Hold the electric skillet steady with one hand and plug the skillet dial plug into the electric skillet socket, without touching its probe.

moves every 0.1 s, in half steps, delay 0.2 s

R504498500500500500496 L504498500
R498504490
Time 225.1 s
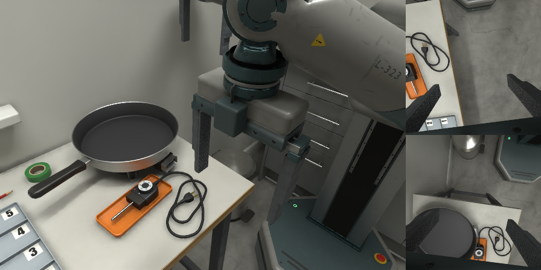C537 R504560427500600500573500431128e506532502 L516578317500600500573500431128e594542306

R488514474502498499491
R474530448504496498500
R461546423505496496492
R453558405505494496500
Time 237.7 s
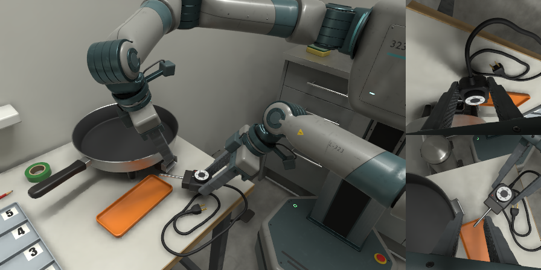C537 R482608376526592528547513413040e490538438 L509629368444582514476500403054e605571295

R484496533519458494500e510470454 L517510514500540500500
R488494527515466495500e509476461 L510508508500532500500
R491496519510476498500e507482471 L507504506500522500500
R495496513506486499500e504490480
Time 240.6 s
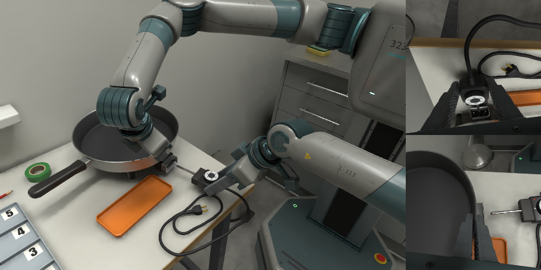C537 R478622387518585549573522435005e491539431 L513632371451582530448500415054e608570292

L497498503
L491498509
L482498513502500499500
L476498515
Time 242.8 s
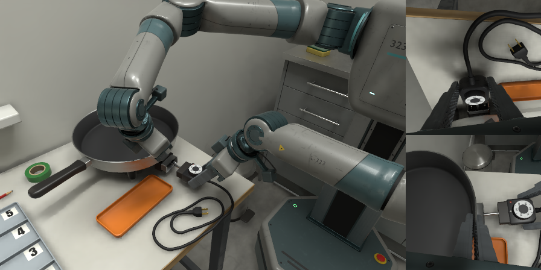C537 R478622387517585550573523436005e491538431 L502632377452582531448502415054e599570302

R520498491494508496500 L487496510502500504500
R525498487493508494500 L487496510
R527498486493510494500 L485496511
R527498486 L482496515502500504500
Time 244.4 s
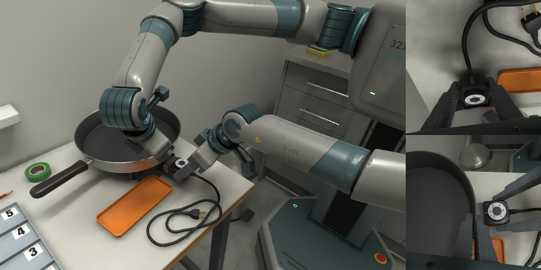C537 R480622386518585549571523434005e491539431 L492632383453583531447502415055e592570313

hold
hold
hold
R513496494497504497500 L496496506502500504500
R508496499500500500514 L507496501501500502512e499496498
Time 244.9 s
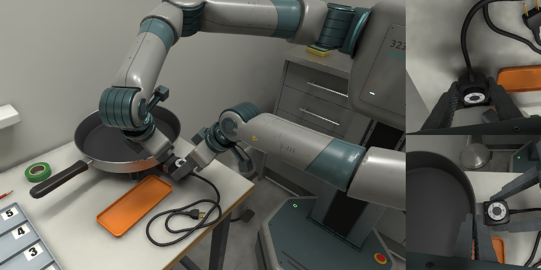C537 R480622386518585549571523434005e491539431 L491632384453583531447501415054e592570313

R507496501 L508496499
hold
R500496504
R501494502 L507494497500500500503
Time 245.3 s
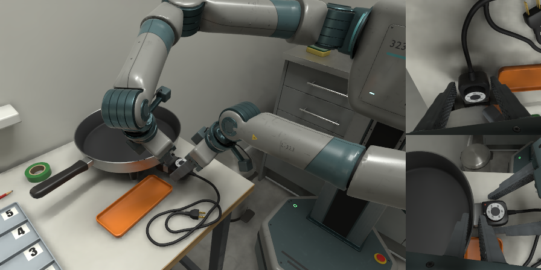C537 R480622386518585549572523434019e491538431 L492632384452582531447501415066e592569313

R500488500 L511482495
R501478497500500500504 L518464492500500500504
R501464493 L532438488
R500452491500500500503 L544418487500500500503
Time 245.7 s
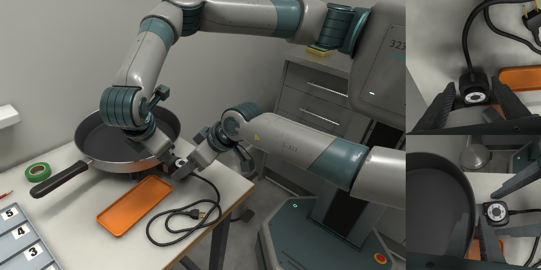C537 R480621386518585549572522434023e491538432 L493630383452582531447501415073e593568311

R501442488 L556404488
R501440487500500500503 L562398492500500500503
R502440484e506472480 L566398496e520436456
R500440480500500500504 L565402499
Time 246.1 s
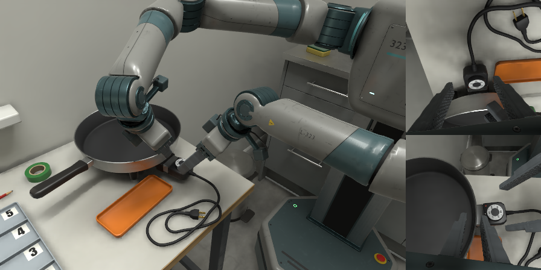C537 R480614384518585549572522434029e492535431 L500618381452582531447501415079e596561304

R501442478 L555416501
R501444478e511470471 L544436500
R503452481e511470471 L529462500
R502464486e509478476
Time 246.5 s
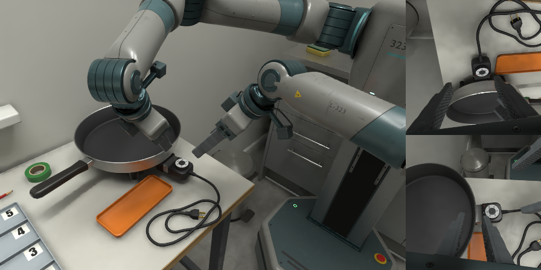C537 R479604381519585549572522434033e493530428 L509604381452582531447501415079e599552299

R502476490
hold
L503496501
hold
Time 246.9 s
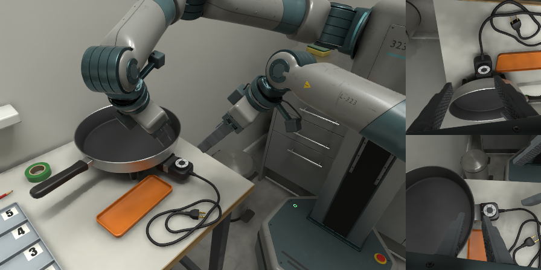C537 R479601379519585549572522434033e494527426 L510602381452582531447501415079e600550298

hold
hold
hold
hold
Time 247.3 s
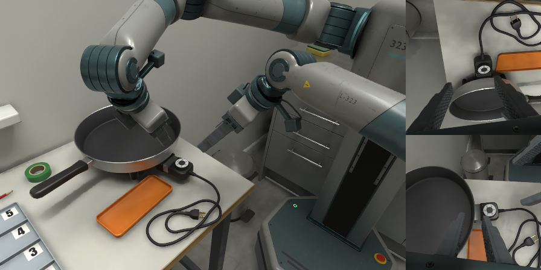C537 R479601379519585549572522434033e494527426 L510602381452582531447501415079e600550298

hold
hold
hold
hold
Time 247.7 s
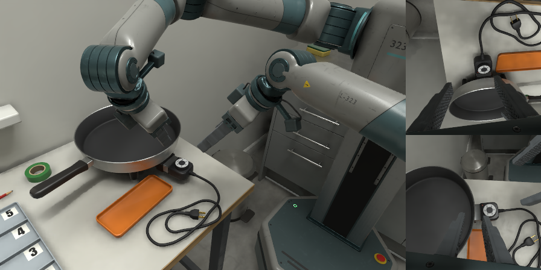C537 R479601379519585549572522434033e494527426 L510602381452582531447501415079e600550298

done
